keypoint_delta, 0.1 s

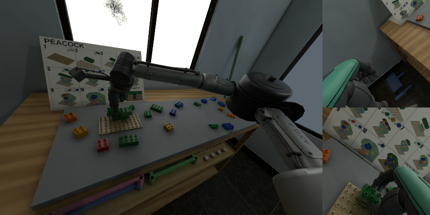R -142 273 370, 0 100 -1, -44 1 90, 26, tips 15 25 124, 24 66 125, 6 66 125, -10 43 56, -22 42 51. L -478 124 -81, 0 100 -1, 37 -1 -93, 53, tips 15 -13 125, 21 -81 125, 4 -81 126, -12 -82 122, -27 -84 109. Base. Head -28 12. Camera 341, 10 52 85, 98 -19 0

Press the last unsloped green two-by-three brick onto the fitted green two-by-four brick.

R500504500494500514507500488t502524493i499488496m499489496r500500500l501500500 L500500500502500496499500504t500500500i500500501m500500500r500500500 B500500500
